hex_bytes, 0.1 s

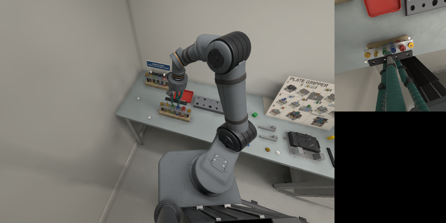R 54 632 483, 0 100 0, 98 0 22, 33. Camera 825, 0 84 54, 100 0 0

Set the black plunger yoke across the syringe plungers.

7FF80083381C8067E3D17
